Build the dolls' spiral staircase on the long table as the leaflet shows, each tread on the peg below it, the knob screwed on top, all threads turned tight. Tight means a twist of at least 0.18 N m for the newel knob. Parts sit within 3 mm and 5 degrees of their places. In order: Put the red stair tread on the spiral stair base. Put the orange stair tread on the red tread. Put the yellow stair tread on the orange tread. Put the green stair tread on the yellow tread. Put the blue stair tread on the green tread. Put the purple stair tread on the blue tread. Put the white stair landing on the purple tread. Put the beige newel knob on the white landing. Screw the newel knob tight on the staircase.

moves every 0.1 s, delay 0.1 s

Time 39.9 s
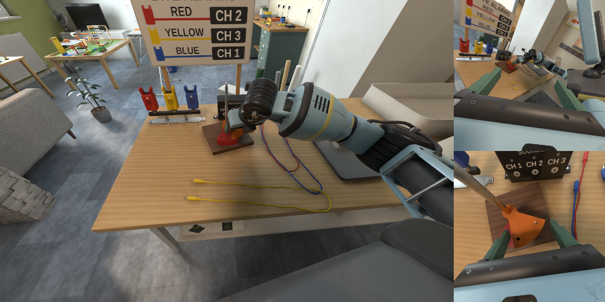C546 R510586361484582555596500528082e591557307 L411521252574507567567476430110e375586180 E485546

R539488504500504500515
R549495515500505500500
R554499521500505500508
R556500523501505500500e534494481
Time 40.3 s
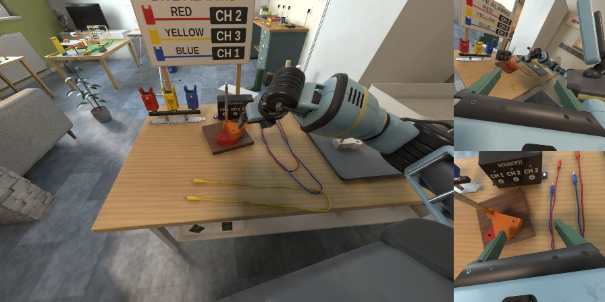C546 R526580362487581557597500523099e603555302 L411521252574507567567476429110e375587180 E485546

R557499523501505501503e531492481
R557499523501506501500e527494481
R557500523501506500500
R556500523501505500500
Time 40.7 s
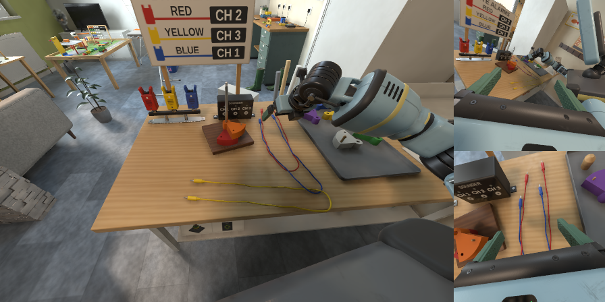C546 R551580372491580559599500515110e616552294 L411521252574507567567476429110e374586180 E485546

R557500524501505500500
R557500523501506500500
R556501523501506500500
R557502523502505500500
